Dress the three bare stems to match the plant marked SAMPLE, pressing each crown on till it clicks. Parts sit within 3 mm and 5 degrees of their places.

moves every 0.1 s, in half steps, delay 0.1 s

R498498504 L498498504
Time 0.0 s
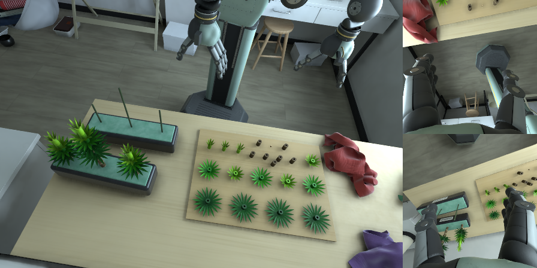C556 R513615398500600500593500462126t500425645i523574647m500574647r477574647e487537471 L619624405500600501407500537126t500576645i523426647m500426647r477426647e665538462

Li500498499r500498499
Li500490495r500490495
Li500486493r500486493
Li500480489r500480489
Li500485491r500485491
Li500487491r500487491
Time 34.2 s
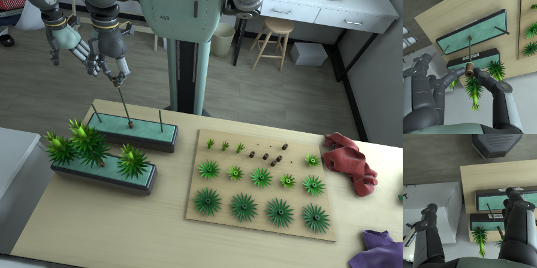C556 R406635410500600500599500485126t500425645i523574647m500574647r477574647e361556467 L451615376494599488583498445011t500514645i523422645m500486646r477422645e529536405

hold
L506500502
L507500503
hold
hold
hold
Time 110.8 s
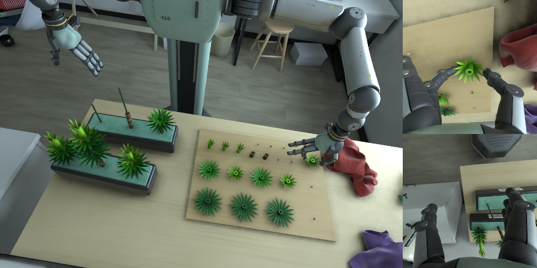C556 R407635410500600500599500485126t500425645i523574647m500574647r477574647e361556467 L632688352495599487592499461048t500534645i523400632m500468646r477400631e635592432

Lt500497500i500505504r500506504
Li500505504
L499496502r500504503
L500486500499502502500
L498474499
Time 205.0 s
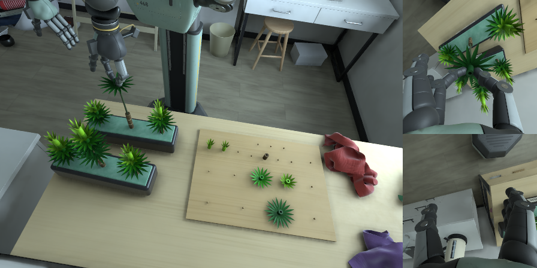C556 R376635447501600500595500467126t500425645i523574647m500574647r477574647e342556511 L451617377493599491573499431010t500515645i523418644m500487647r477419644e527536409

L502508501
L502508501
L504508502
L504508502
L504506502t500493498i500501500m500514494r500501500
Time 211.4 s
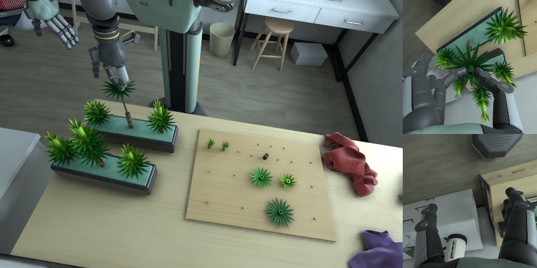C556 R376635447501600500595500467126t500425645i523574647m500574647r477574647e342556511 L451621377496600493573498431010t500515644i523422645m500488646r477422645e525536409

hold
L504506502
L504514502497500503500
L506528502490500509500
L507536505485500515500
L507540505481502520500
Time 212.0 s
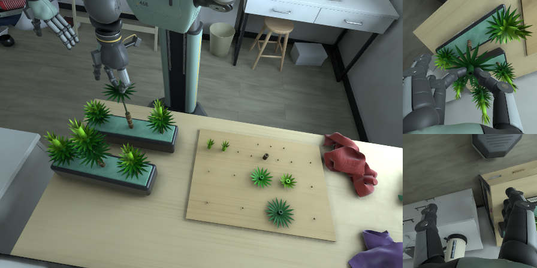C556 R376635447501600500595499467126t500425645i523574647m500574647r477574647e342556511 L451626377492599488573497431010t500515644i523422645m500488646r477422645e530539406

L505538504475502522500
L505540504475500524500e547520487
L505540504475500524500
L505546504478500521500
L506552502484500517500
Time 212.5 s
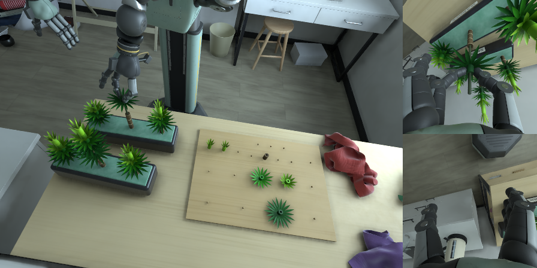C556 R376635447501600500595500467126t500425645i523574647m500574647r477574647e342556511 L452637377472590467573497432010t500515644i523422645m500487646r477422645e542545402

L504550502492502509500
L502544501
L502538501
L502528501e486510492
L502518501e488504497
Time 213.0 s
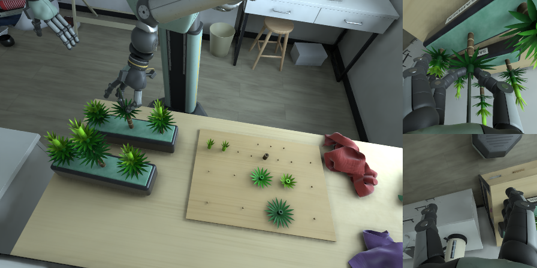C556 R376635446501600500595500467126t500425645i523574647m500574647r477574647e342556511 L452650377467587463572498431010t500515644i523422645m500487646r477422645e541551398

L502510501e493506497
Le497508497
hold
hold
Lt500496499m500506498
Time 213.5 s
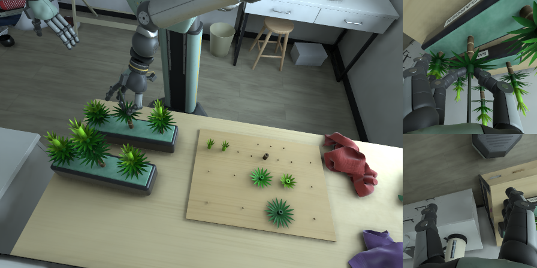C556 R376635447500600500595500467126t500425645i523574647m500574647r477574647e342556511 L452651377467587463572498431010t500515644i523422645m500487646r477422645e540552398

L502498501t500501500m500501500
Lm500499500
L504496502t500501500
L505488504t500501500m500499500
L508474508t500501500
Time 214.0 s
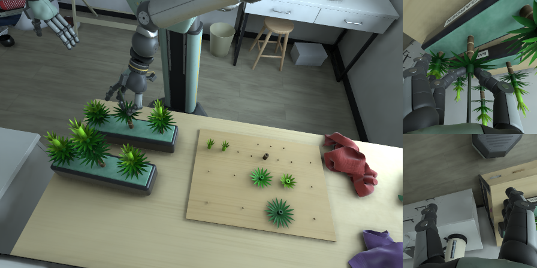C556 R376635446501600500595500467126t500425645i523574647m500574647r477574647e342556511 L452651377467587463572498431013t500516645i523422645m500485647r477422645e541551398

L514452513t500504500m500497500
L524430519t500501500m500499500
L540410524500498500500t500504500i500492496m500495500r500492496e550456541
L555402524503496499500t500501500i500484491m500498500r500484491e565456552
L572408520503496497500t500505500i500483490m500495500r500483490e579470554
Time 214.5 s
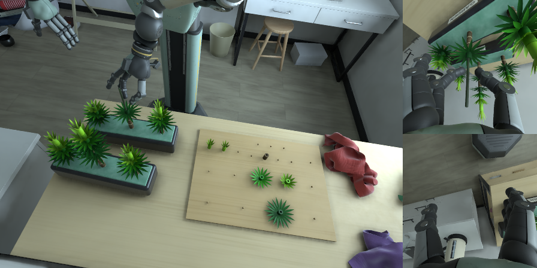C556 R376635446501600500595500467126t500425645i523574647m500574647r477574647e342556511 L459634381467587462573498432019t500519645i523419643m500482647r477419643e553542407

L587428511506494496500t500505500i500484490m500496500r500484490e588490549
L603452503509490495500i500490492m500496500r500490492e594508545
L615474495511490496500i500493494r500493494e596526541
L625498488511488494500e596542535
L626518485509488493500i500497498r500497498e588554529
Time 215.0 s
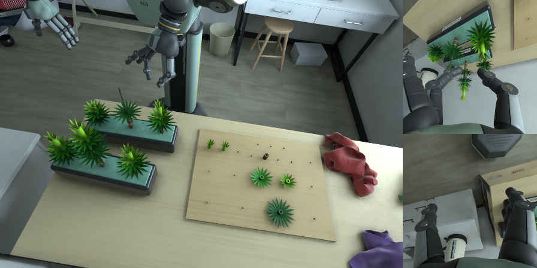C556 R376635446501600500595499467126t500425645i523574647m500574647r477574647e342556511 L485619382472590466578500437029t500524645i523400631m500477647r477400631e580546419

L624534479509488493500e580564528
L621544478509488493500e570568526
L620554475511488494500e560572523
L616558474511488494500
L611564474510486491500
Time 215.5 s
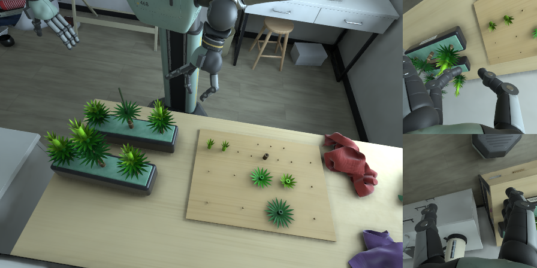C556 R377635446501600500595500467126t500425645i523574647m500574647r477574647e342556511 L517630376480594472584502446030t500525645i523397629m500477647r477397629e600565427

L611568474510486491500
L608570472509488493500
L608574472509488493500
L606576471510488491500
L601576472508488492500
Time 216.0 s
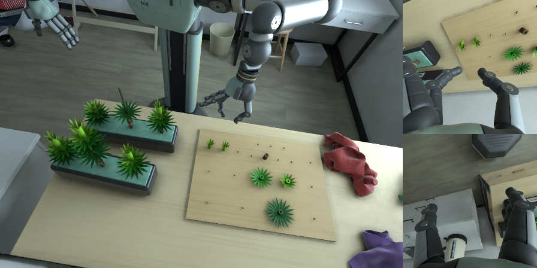C556 R377635446500600500595500467126t500425645i523574647m500574647r477574647e342556511 L546649368488597480590502456030t500525645i523397629m500477647r477397629e608583432

L601578474508488492500
Re500498500 L600578475508488492500e505536504
L598576475505492493500
L600580475504494495500
L583566479
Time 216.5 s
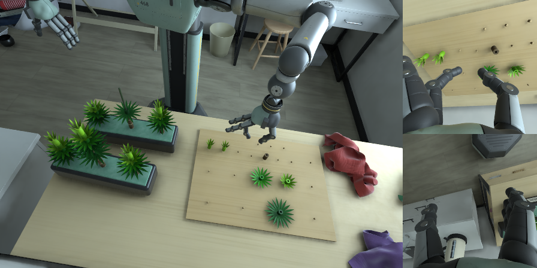C556 R377635446500600500595500468126t500425645i523574647m500574647r477574647e342556511 L573671360494599487593501464030t500525645i523397629m500477647r477397629e610592434

L563548486499498497500
L543532492
L523516497
L511506500
hold
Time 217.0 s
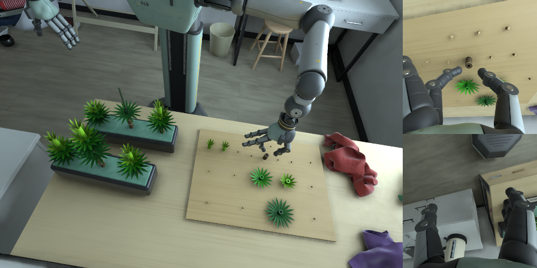C556 R377635446500600500595500467126t500425645i523574647m500574647r477574647e342556511 L586681357495599487594500465030t500525645i523397629m500477647r477397629e610594434

hold
hold
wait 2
L495496502
L493496501
hold
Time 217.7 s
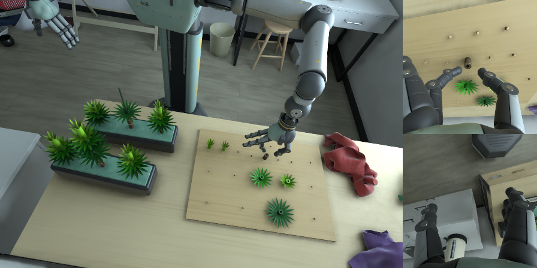C556 R377635446500600500595500467126t500425645i523574647m500574647r477574647e342556511 L585681357495599487594500465030t500525645i523397629m500477647r477397629e610594434

hold
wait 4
L497504503
L493512501
L496522500
L497528501t500499500m500502500
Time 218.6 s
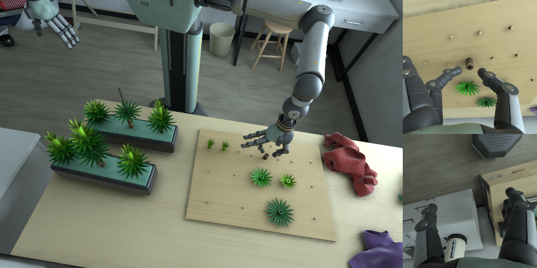C556 R377635446500600500595500467126t500425645i523574647m500574647r477574647e342556511 L584684356495599487594500465030t500525645i523397629m500477647r477397629e610593433

L499524502t500495500m500505500
L499514502499500502500m500505500
Lm500505500
L499500502t500495500m500505500
L499498502m500505500
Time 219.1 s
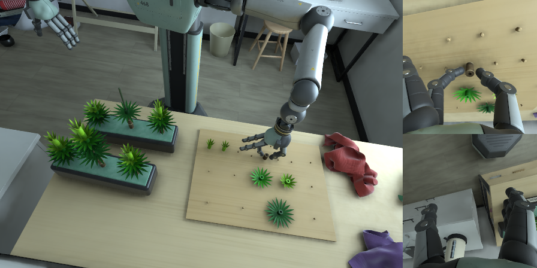C556 R377635446500600500595500467126t500425645i523574647m500574647r477574647e342556511 L584688356495599487594501465019t500520645i523397629m500483647r477397629e609594433

Lt500496500m500505500
Lt500496500m500505500
Lt500499500m500502499
Lt500497499i500501501m500507497r500501501
Lt500494497i500504504m500511495r500504504
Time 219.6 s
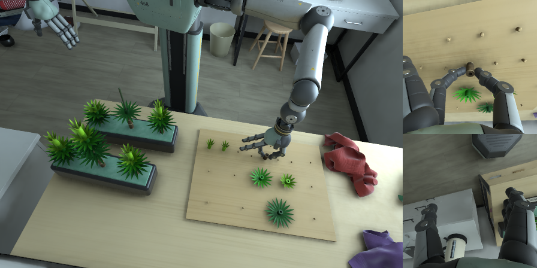C556 R377635446500600500595500467126t500425645i523574647m500574647r477574647e342556511 L584688356495599487594501465013t500517645i523398629m500486647r477398629e609594433

Lt500492496i500508506m500513494r500508506
L499488502t500492497i500507506m500512495r500507506
L497474501499500497500i500506505m500513495r500506505
L485454500i500507505r500507505
L467440505
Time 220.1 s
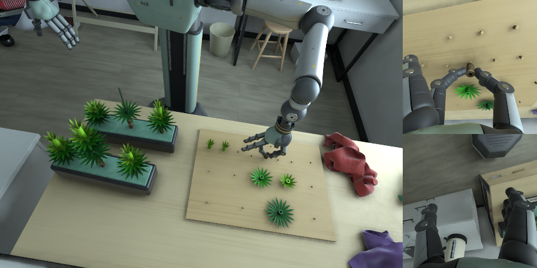C556 R377635446500600500595500467126t500425645i523574647m500574647r477574647e342556511 L583683356496599486594499465011t500516644i523407637m500488646r477407637e610593433

L439432515
L415430525502500501500t500492497i500505503m500512495r500505503
L401432534
L390436542i500505503r500505503
L387440545e480462470
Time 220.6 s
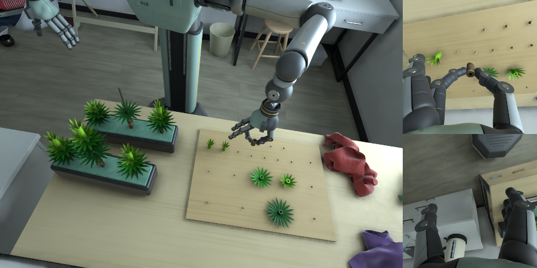C556 R377635446500600500595500467126t500425645i523574647m500574647r477574647e342556511 L561666363496599487594499465011t500516644i523414642m500488646r477414642e608589430

L387442545e474444465
L390444544e464438458
L387444545500498500500e456434455
L385444544e444428452
L385442544e432412456
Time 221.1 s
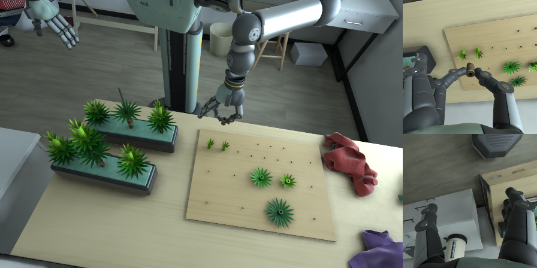C556 R377635446500600500595500467126t500425645i523574647m500574647r477574647e342556511 L531650375497599486594498466011t500516644i523416643m500488646r477416643e597573419

L387442541e423406462
L387442536501498503500e414412467
L383438535e404408476
L384438531e399414483
L386438523502500501500e398430484
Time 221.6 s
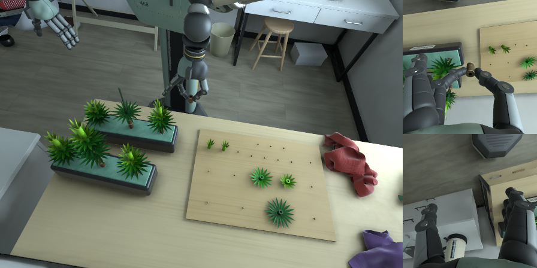C556 R376635446500600500595500468126t500425645i523574647m500574647r477574647e342555511 L500635385497599486594498467011t500516644i523416643m500488646r477416643e573547412

L384436516e395444485
L384438507e390450492
L386442497499498502500e389446509
L388448482e388454513
L395456470e391474505
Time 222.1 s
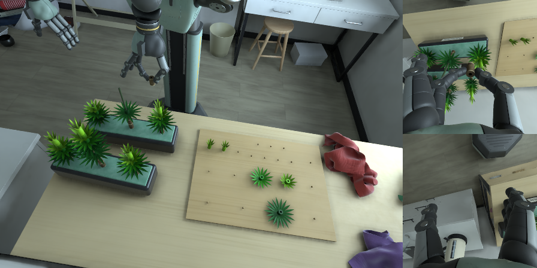C556 R376635446500600500595500467126t500425645i523574647m500574647r477574647e342555511 L469619385497599486595498469011t500516644i523416643m500488646r477416643e543533413

L411470464e404492500
L434486465e425502498
L457494473
L476496485
L492498494
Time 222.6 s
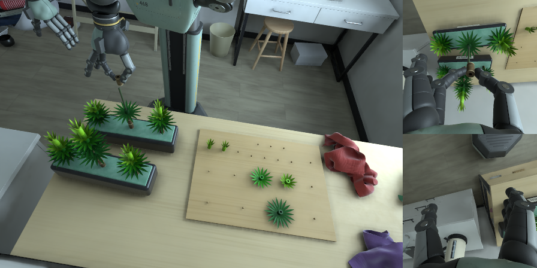C556 R376635446500600500595500468126t500425645i523574647m500574647r477574647e342556511 L451615377497599486595498468011t500516644i523416643m500488646r477416643e525532413

hold
hold
hold
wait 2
L506498502
L507500503
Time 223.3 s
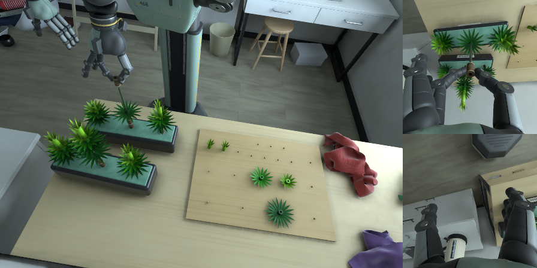C556 R376635447501600500595500467126t500425645i523574647m500574647r477574647e342556511 L451615377497599486595499468011t500516644i523416643m500488646r477416643e525532413

hold
hold
hold
L504498502
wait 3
L502500501
L502504501
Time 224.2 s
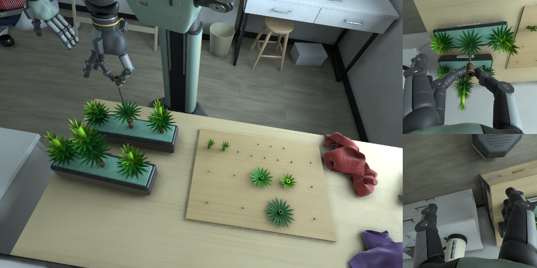C556 R376635447501600500595500467126t500425645i523574647m500574647r477574647e342556511 L452615377497599486595499468011t500516644i523416643m500488646r477416643e525532413

L502508501
L503508499
L502508501
L504508502
L504508502
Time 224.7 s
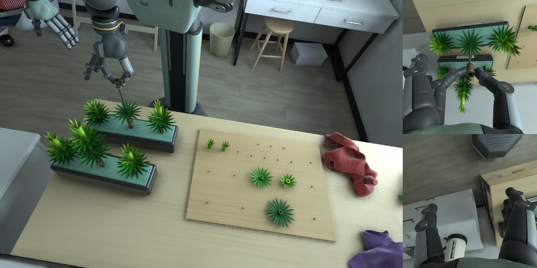C556 R376635446501600500595500467126t500425645i523574647m500574647r477574647e342556511 L451618377497599486595499468011t500516644i523416643m500488646r477416643e525533412

L504506502
L502508501
L502508501
L504506502
hold
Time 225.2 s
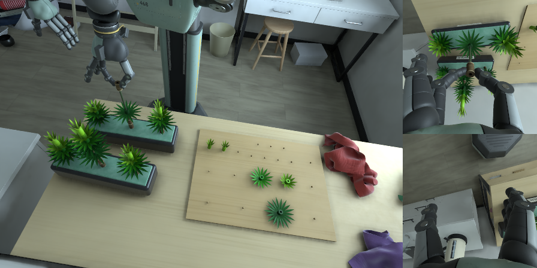C556 R376635447501600500595500467126t500425645i523574647m500574647r477574647e342556511 L451620377497599486595499468011t500516644i523416643m500488646r477416643e525534411

hold
hold
L504508502
L504518502
L504534502
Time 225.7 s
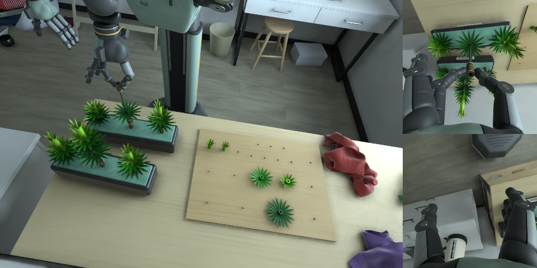C556 R376635447501600500595500467126t500425645i523574647m500574647r477574647e342556511 L451622377497599486595499468011t500516644i523416643m500488646r477416643e525535410

L504546502
L504554502
L502558501e493524480
L502556501e493524482
L504550502e493524482
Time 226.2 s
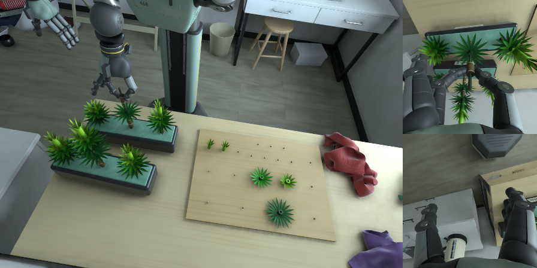C556 R376635446501600500595500467126t500425645i523574647m500574647r477574647e342556511 L451637377497599486595499468011t500516644i523416643m500487646r477416643e524541404

L504542502e494522484
L502532501e494518489
L502522501e497512492
L504512502e498508495
L504504502e499504497
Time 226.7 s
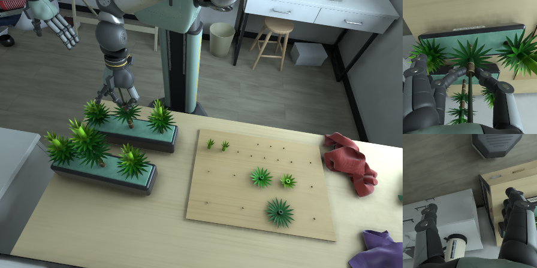C556 R376635446501600500595500467126t500425645i523574647m500574647r477574647e342556511 L451645377497599486595499468011t500516644i523416643m500487646r477416643e523545402

Le499502497
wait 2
Lt500494498i500501500m500509497r500501500
L504498502t500498499m500503499
Lt500501500i500499500m500499500r500499500
L503498503i500499500r500499500
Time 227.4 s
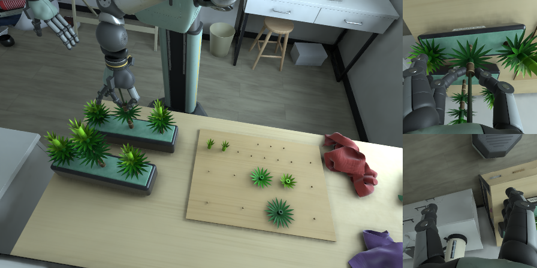C556 R376635447501600500595500467126t500425645i523574647m500574647r477574647e342555511 L451645377497599486595499468013t500517644i523417643m500486647r477417643e523545402

L505492509t500501500
L510488517t500501500m500499500
L523488532t500503500m500498500
L539490545499502502500t500502500i500497498r500497498
L564494554502504501500t500505500i500491494m500494500r500491494e561486509
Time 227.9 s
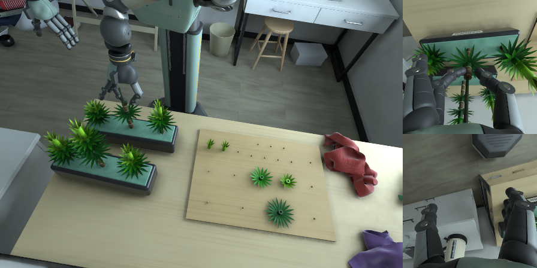C556 R376635447501600500595500467126t500425645i523574647m500574647r477574647e342556511 L456643383496599485595499468017t500519644i523416643m500484647r477416643e528543402

L586498554502508501500t500502500i500490493m500497500r500490493
L602508542500516500500t500505500i500489492m500495500r500489492
L615516526500526500500t500503500i500489492m500498500r500489492
L620524504501532498500t500506500i500491493m500495500r500491493e619526516
L619530486503532499500t500508500i500494495m500493500r500494495e623548513
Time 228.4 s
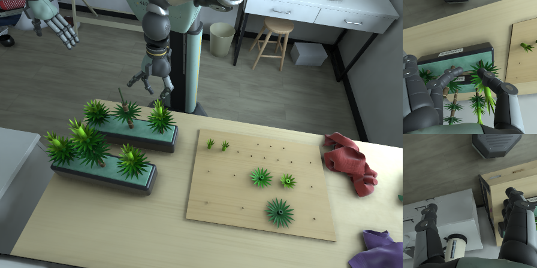C556 R376635447501600500595499467126t500425645i523574647m500574647r477574647e342556511 L483646391493599487587499451028t500524645i523400632m500479647r477400632e557545406

L615534471503532499500t500510500m500490500e625570512
L612540461500534500500m500491500e613578520
L609542453498534499500e602582526
L606542450499534497500
L605546447499534497500m500499500
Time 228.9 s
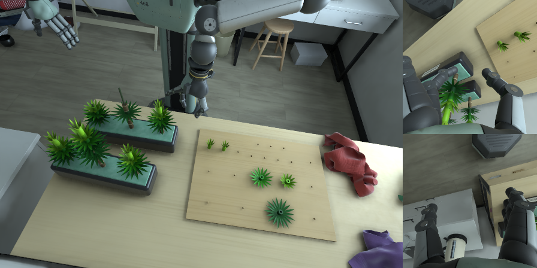C556 R377635446501600500595500467126t500425645i523574647m500574647r477574647e342556511 L513657380489599491567501426048t500533645i523398629m500468647r477398629e587566412

L600548445498534499500e555564530
L594548449500528500500e542560524
L590548454499520497500e533550521
L577542463499512497500e522542514
L559534475
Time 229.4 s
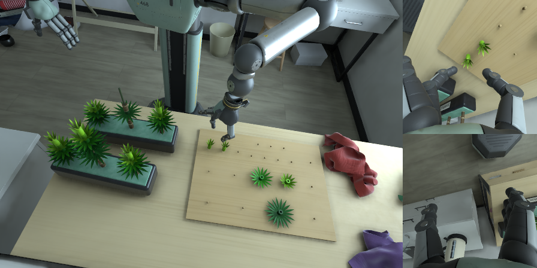C556 R377635446500600500595500467126t500425645i523574647m500574647r477574647e342556511 L538670366487599494549501413048t500534645i523398629m500468647r477398629e599581419

L538524488
L522512494
L512504498
L504500502498500499500
hold
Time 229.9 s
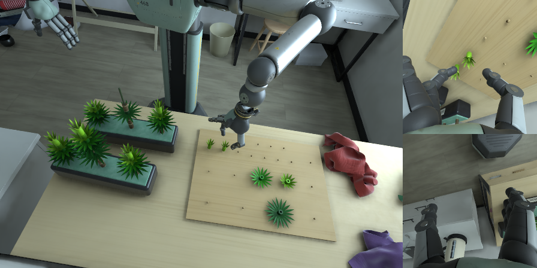C556 R377635446500600500595500467126t500425645i523574647m500574647r477574647e342555511 L544674364488599494549501413048t500534645i523398629m500468647r477398629e601584421

hold
hold
L497498503
L495498502
hold
hold
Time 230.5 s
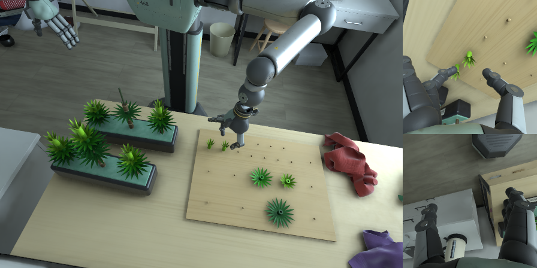C556 R377635446500600500595500467126t500425645i523574647m500574647r477574647e342555511 L543674364488599493549500413048t500534645i523398629m500468647r477398629e601584421

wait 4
L498506504
L498516506
L499534506e498514495
L498548504e499524493
L501550503e497524492
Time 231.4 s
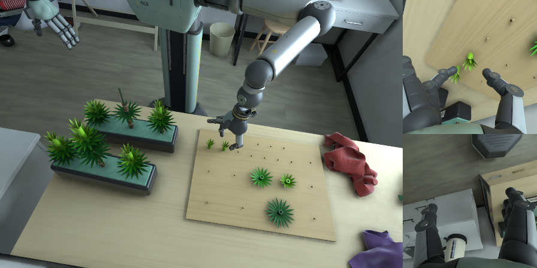C556 R377635446500600500595500467126t500425645i523574647m500574647r477574647e342556511 L543679365488599494549500413048t500534645i523398629m500468647r477398629e601587420

L502542501t500499500m500502500e495518491
L502528501t500496500m500505500
L499516502m500505500
L499506502t500496500m500505500
L499500502t500496500m500505500
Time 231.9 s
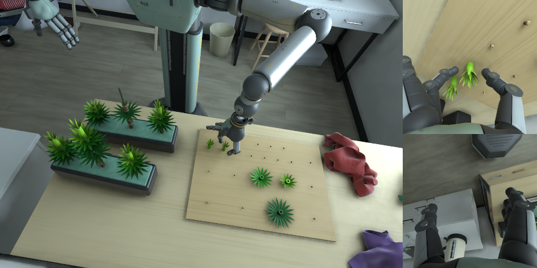C556 R377635446500600500595500467126t500425645i523574647m500574647r477574647e342556511 L543688365488599494549500413042t500531645i523398629m500472647r477398629e600589419

Lt500496500m500505500
Lt500496500m500505500
Lt500496500m500505500
Lt500496500m500505500
Lt500496500m500505500
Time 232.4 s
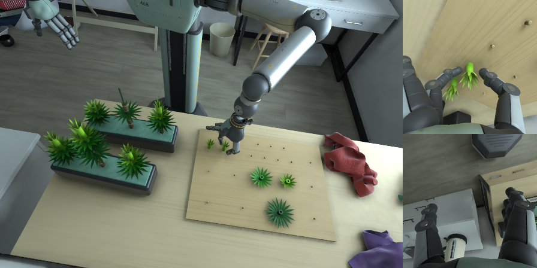C556 R377635446500600500595500467126t500425645i523574647m500574647r477574647e342556511 L543688365488599493549500413029t500526645i523398629m500479647r477398629e600589419

L499500502t500496500m500505500
Lt500496500m500505500
Lt500496500m500505500
L501498503t500496500m500505500
Lt500496500m500505500
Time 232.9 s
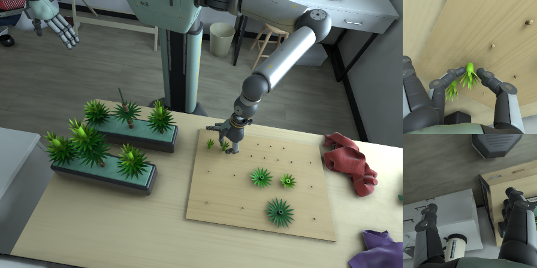C556 R377635446500600500595500467126t500425645i523574647m500574647r477574647e342556511 L543689365488599493549500413017t500521645i523398629m500486647r477398629e600589419

Lt500496501m500505500
Lt500496500m500501499
Lt500499500m500505498
Lt500496498i500503502m500511495r500503502
L503500499498498499500t500492496i500506505m500517492r500506505
